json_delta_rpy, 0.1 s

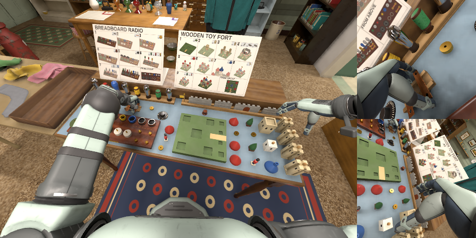R 401 -386 1018, -1 1 -100, 87 50 -1, 81, tips 13 -10 103, 18 89 104, 3 90 105, -11 90 102. L 669 268 774, -1 0 -100, -98 18 1, 48, tips 13 2 105, 13 -80 105, 5 -37 59, -9 -34 53. Base. Camera 126 0 1398, 59 1 -80, 2 -100 0

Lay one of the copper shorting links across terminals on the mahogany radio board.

{"left": {"grip": 0.41, "middle": {"middle_x": 0.0, "middle_y": -0.1, "middle_z": -2.3}, "ring": {"ring_x": 0.0, "ring_y": -1.0, "ring_z": -1.5}}}
